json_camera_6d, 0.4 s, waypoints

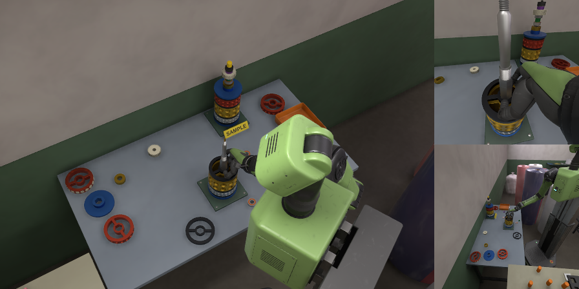R 24 88 1702, -55 53 65, -9 -81 58, 20, tips 17 22 107, 17 69 108, 6 45 63, -10 42 56. Base. Camera 1590, 2 -58 -81
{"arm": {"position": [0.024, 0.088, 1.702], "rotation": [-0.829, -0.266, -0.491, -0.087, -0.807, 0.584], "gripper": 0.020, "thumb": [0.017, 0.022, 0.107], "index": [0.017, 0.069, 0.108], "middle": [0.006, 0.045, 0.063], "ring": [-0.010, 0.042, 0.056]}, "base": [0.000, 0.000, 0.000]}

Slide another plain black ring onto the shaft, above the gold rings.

{"arm": {"position": [0.024, 0.095, 1.711], "rotation": [-0.829, -0.260, -0.495, -0.096, -0.806, 0.584], "gripper": 0.004, "thumb": [0.017, 0.027, 0.105], "index": [0.018, 0.063, 0.105], "middle": [0.006, 0.045, 0.063], "ring": [-0.010, 0.041, 0.057]}, "base": [0.000, 0.000, 0.000]}
